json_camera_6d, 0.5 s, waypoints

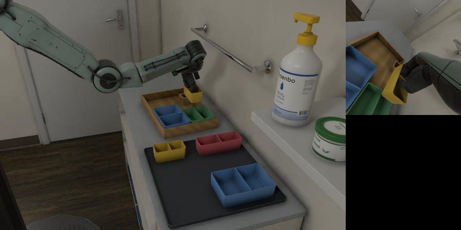R 91 -118 1332, 27 77 58, -29 -52 81, 0, tips 20 46 148, 31 64 150, 8 64 150, -13 51 67. Base. Camera 686, -1 -87 -49
{"arm": {"position": [0.091, -0.118, 1.332], "rotation": [-0.920, 0.383, -0.083, -0.287, -0.515, 0.808], "gripper": 0.000, "thumb": [0.020, 0.046, 0.148], "index": [0.031, 0.064, 0.150], "middle": [0.008, 0.064, 0.150], "ring": [-0.013, 0.051, 0.067]}, "base": [0.000, 0.000, 0.000]}

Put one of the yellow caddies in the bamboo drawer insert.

{"arm": {"position": [0.094, -0.119, 1.372], "rotation": [-0.899, 0.416, -0.139, -0.356, -0.507, 0.785], "gripper": 0.000, "thumb": [0.021, 0.057, 0.144], "index": [0.030, 0.058, 0.148], "middle": [0.007, 0.059, 0.147], "ring": [-0.013, 0.051, 0.068]}, "base": [0.000, 0.000, -0.001]}
